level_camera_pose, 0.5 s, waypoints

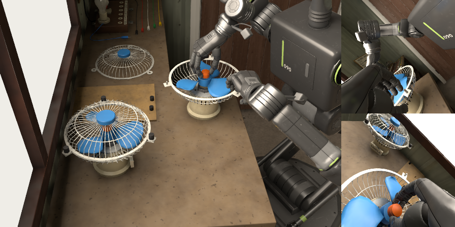R 106 719 1069, 0 100 0, -96 0 -27, 20, tips 14 30 124, 23 65 125, 6 64 124, -10 43 56, -22 42 51. L 205 711 936, -17 86 48, 8 50 -86, 25, tips 15 -27 125, 21 -67 125, 5 -66 126, -12 -68 121, -27 -69 109. Base. Camera 1698, -1 64 77, 100 1 0
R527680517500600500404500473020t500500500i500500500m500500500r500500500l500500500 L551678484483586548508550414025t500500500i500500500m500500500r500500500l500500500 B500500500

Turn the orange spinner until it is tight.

R526679517500600500406500466021t500499500i500501500m500501500l501500500 Li500500501r499500500
